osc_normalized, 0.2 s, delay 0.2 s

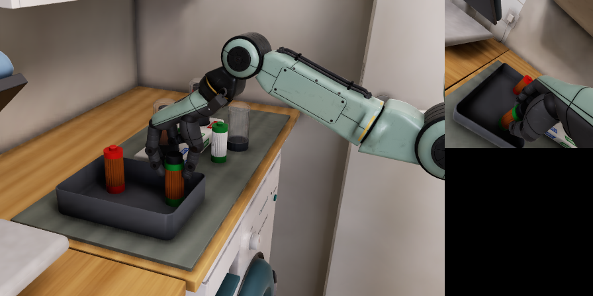R 526 164 88, 1 0 -100, 94 34 1, 28, tips 19 31 149, 30 79 150, 8 78 150, -13 51 67. Camera -35 692 474, 59 -70 -41, -75 -66 4

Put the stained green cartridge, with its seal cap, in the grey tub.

[0.000, 0.000, 0.000, 0.000, 0.000, 0.000, 0.33, 0.000, -0.028, 0.004, 0.000, 0.036, 0.000, 0.000, 0.036, -0.001, 0.000, 0.000, 0.007]
